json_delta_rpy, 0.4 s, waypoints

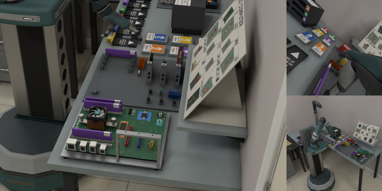R 58 460 84, 0 0 -100, 2 100 0, 96, tips 15 -33 109, 21 127 109, 4 128 111. Base. Camera 1663 826 1040, -79 -13 -60, -18 98 2

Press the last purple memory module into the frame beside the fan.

{"arm": {"position": {"x": 0.9, "y": -1.0, "z": -10.2}, "thumb": {"thumb_x": -0.5, "thumb_y": -0.4, "thumb_z": 0.0}, "index": {"index_x": 0.0, "index_y": -0.2, "index_z": 0.1}}, "base": {"forward": 0.3, "left": 0.0, "turn_left": 0.0}}
